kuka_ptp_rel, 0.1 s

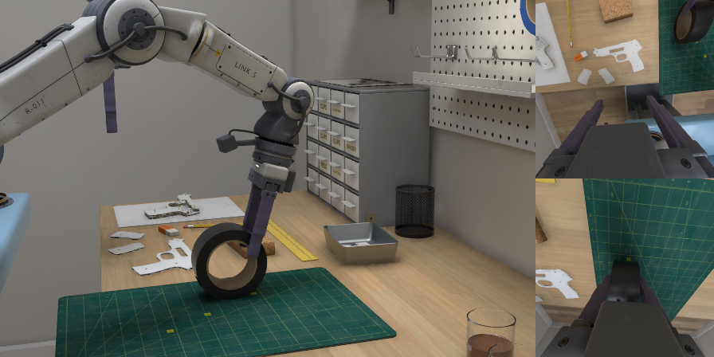R joints -22 51 67 6 77 19, 720 23 84, -29 -1 -96, 3 -100 0, 48. L joints 16 -13 123 0 70 -16, 518 254 266, 0 0 -100, 0 -100 0, 80. Torso joints 598. Camera 504 -1028 409, 23 95 -20, 97 -24 -2

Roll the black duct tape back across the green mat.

R: PTP_REL {A1 0.31, A2 2.34, A3 -3.71, A4 -0.02, A5 1.71, A6 -0.18}
R: GRIP(46.0)
